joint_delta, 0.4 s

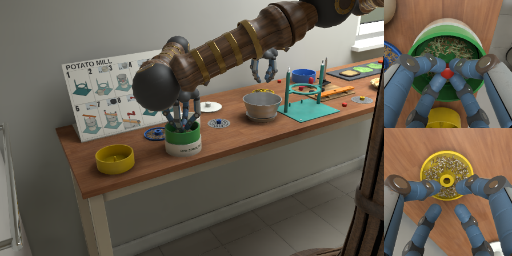R joints 58 77 -99 94 77 -82 -51, 696 -364 86, 0 0 -100, 0 100 0, 39, tips 0 -29 179, 29 0 179, 0 29 179, -29 0 179. L joints 67 70 -100 119 68 -91 85, 563 299 94, 0 0 -100, -85 -53 0, 14, tips 0 16 178, 17 -1 177, 0 -17 177, -16 0 178. Torso joints 441. Base. Camera -348 1081 642, 67 -61 -42, -69 -73 -4

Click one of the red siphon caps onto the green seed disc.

R500500500500500500500499t500500499i500500499m500500500r500500500 L500500489495494511500486t500489494i484502491m499515491r516500491 B500500500
